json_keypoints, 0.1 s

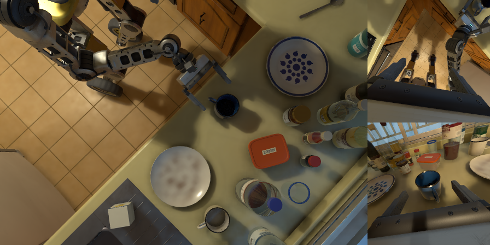R 569 -204 74, 85 -40 -35, -42 -91 0, 110. L 341 -14 311, 0 0 -100, 0 -100 0, 110. Camera 534 -433 1046, -3 11 -99, 95 31 0
{"right": {"points": [466.9, -156.5, 115.8, 596.4, -145.3, 74.2, 541.4, -263.1, 74.4]}, "left": {"points": [341.2, -13.8, 430.9, 341.5, -78.9, 310.9, 341.2, 51.1, 310.8]}}

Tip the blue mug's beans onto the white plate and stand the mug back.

{"right": {"points": [495.2, -169.4, 93.8, 624.7, -158.1, 52.3, 569.8, -275.9, 52.4]}, "left": {"points": [341.4, -13.9, 430.8, 341.5, -79.0, 310.9, 341.3, 51.0, 310.8]}}
